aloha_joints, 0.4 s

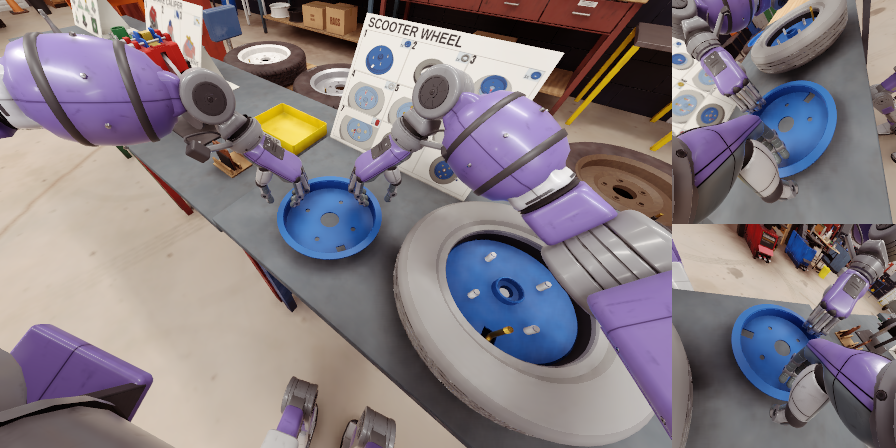R joints 98 11 -61 75 82 -89 -54, 520 48 44, 6 -16 -99, -34 92 -17, 34, tips 15 22 124, 21 71 125, 4 71 125, -13 73 122. L joints 133 71 -113 113 104 -54 -34, 449 241 45, -6 16 -99, -34 92 17, 34, tips 15 -22 124, 21 -71 125, 4 -71 125, -12 -72 122. Torso joints 342. Base. Head 19 55. Camera 179 24 411, 55 19 -81, 33 -94 0
[2.328, 1.231, -1.968, 1.973, 1.810, -0.937, -0.599, 0.35, 0.015, -0.022, 0.124, 0.021, -0.071, 0.125, 0.004, -0.071, 0.125, -0.012, -0.072, 0.122, 1.716, 0.183, -1.060, 1.305, 1.430, -1.559, -0.934, 0.35, 0.015, 0.022, 0.124, 0.021, 0.071, 0.125, 0.004, 0.071, 0.125, -0.013, 0.073, 0.122, 0.342, 0.000, 0.000, 0.000, 0.333, 0.952]

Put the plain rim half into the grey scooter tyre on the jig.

[2.359, 1.272, -1.984, 2.078, 1.756, -0.946, -0.496, 0.35, 0.015, -0.022, 0.124, 0.021, -0.071, 0.126, 0.004, -0.072, 0.125, -0.012, -0.072, 0.121, 1.694, 0.231, -1.052, 1.422, 1.439, -1.581, -0.887, 0.36, 0.015, 0.022, 0.124, 0.021, 0.071, 0.125, 0.004, 0.071, 0.125, -0.013, 0.072, 0.121, 0.342, 0.000, 0.000, 0.000, 0.333, 0.951]
